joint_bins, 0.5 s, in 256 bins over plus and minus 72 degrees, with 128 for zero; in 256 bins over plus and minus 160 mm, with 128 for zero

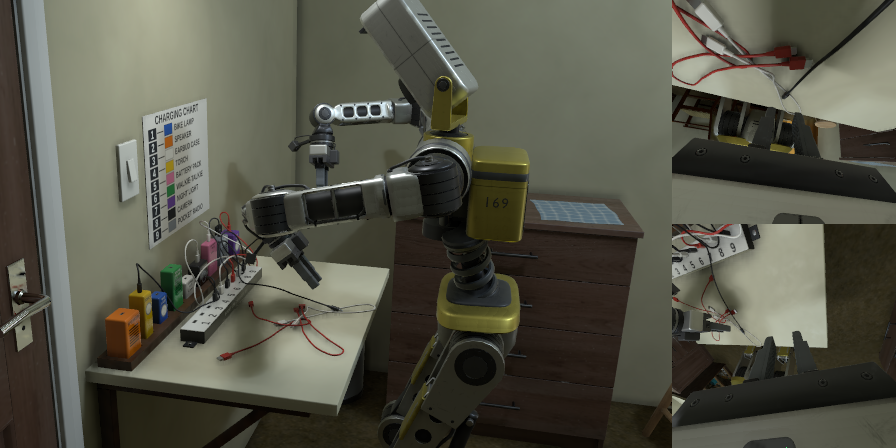R joints 122 75 -122 106 118 -83 26, 377 -313 212, -10 34 -93, 0 -94 -35, 25. L joints 77 6 -100 73 119 -89 68, 325 -27 75, -64 -5 -77, 7 -100 1, 25. Torso joints 425. Base. Camera -22 1434 672, 19 -94 -29, -98 -21 3

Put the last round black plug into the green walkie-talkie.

128 128 128 128 128 128 128 57 118 124 124 117 132 127 120 57 129 128 128 128
